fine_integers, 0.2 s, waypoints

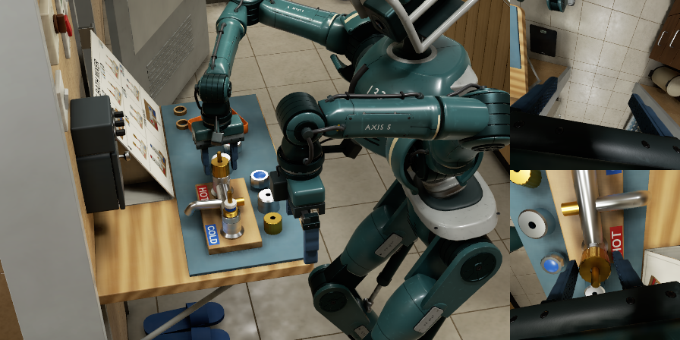R 424 -135 102, 0 1 -100, 100 9 1, 54. L 372 466 395, 0 0 -100, 0 100 0, 110. Base. Camera 601 1456 1263, -13 -80 -59, -98 19 -4
42382,-13539,10243,-21168,-23177,-158,5364,37154,46644,39525,-1,31415,-3,11000,0,0,0

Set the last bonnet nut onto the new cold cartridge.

42382,-13538,12543,-21168,-23187,-159,5364,37140,46650,39530,-1,31414,-4,11000,-15,-15,-1
